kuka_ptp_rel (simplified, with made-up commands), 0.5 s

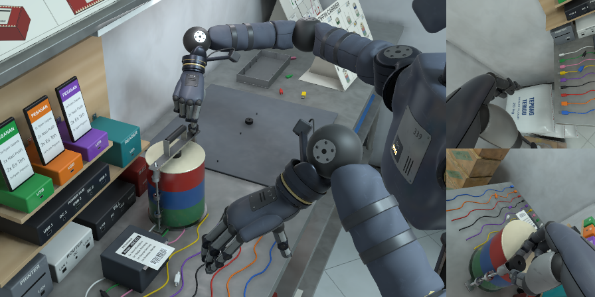R joints 78 67 -76 81 125 -74 -74, 535 -346 226, 7 10 -99, 16 98 11, 10, tips 14 30 124, 16 66 125, 6 44 63, -10 42 56, -22 41 51. L joints 75 61 -42 124 71 -102 50, 475 270 375, 0 0 -100, -100 0 0, 96, tips 15 12 123, 21 -106 124, 4 -106 125, -13 -107 122, -28 -104 102. Torso joints 787. Base. Camera 575 861 973, -8 -82 -56, -100 9 2

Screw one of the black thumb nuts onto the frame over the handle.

R: PTP_REL {A1 -0.01, A2 10.91, A3 -3.40, A4 21.55, A5 -28.19, A6 25.89, A7 62.60}
R: GRIP(0.0)
R: SET_ring({ring_x 0.3, ring_y 1.7, ring_z -0.7})
L: PTP_REL {A1 0.11, A2 -0.19, A3 -0.07, A4 -0.01, A5 -0.06, A6 -0.15, A7 0.09}
